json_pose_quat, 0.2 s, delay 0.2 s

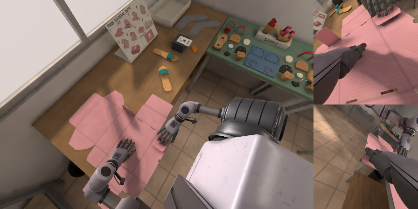R 168 -186 803, 2 14 -99, 12 98 14, 30, tips 55 104 74, 30 143 97, 5 154 101, -20 145 98, -44 122 85. L 321 106 833, -4 19 -98, -23 95 19, 28, tips 55 -104 74, 30 -143 97, 5 -152 104, -20 -145 97, -44 -122 85. Base. Camera 191 -47 1590, 20 -30 -93, -83 -56 0
{"right": {"position": [0.168, -0.186, 0.803], "rotation": [0.005, 0.059, 0.996, 0.071], "gripper": 0.030, "thumb": [0.055, 0.104, 0.074], "index": [0.030, 0.143, 0.097], "middle": [0.005, 0.154, 0.101], "ring": [-0.020, 0.145, 0.098], "little": [-0.044, 0.122, 0.085]}, "left": {"position": [0.321, 0.106, 0.833], "rotation": [0.008, 0.116, -0.989, -0.096], "gripper": 0.028, "thumb": [0.055, -0.104, 0.074], "index": [0.030, -0.143, 0.097], "middle": [0.005, -0.152, 0.104], "ring": [-0.020, -0.145, 0.097], "little": [-0.044, -0.122, 0.085]}, "base": [0.000, 0.000, 0.000]}

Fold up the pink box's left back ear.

{"right": {"position": [0.166, -0.185, 0.797], "rotation": [0.004, 0.058, 0.996, 0.071], "gripper": 0.031, "middle": [0.005, 0.155, 0.097], "ring": [-0.020, 0.144, 0.097]}, "left": {"position": [0.337, 0.160, 0.888], "rotation": [0.011, 0.120, -0.989, -0.091], "gripper": 0.026, "middle": [0.005, -0.149, 0.106]}}
